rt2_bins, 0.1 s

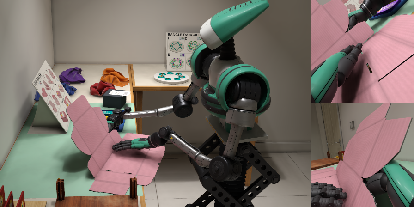R 541 -149 844, 5 86 -50, 80 27 53, 0, tips 11 47 119, 20 44 123, 7 51 126, -12 51 122, -28 53 110. L 404 -96 773, 26 -14 -96, -84 46 -29, 29, tips 55 -104 74, 27 -143 97, 4 -153 102, -18 -145 98, -40 -123 85. Base. Camera 627 1631 1688, -17 -92 -35, -99 17 3

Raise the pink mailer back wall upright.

0 133 129 128 128 128 132 255 127 123 132 128 132 131 128 130 130 128 128 128 128 128 128 132 128 128 128 128 131 175 128 128 128 128 128 128 128 128 128 128 128 128 128 128 128 128 128 128
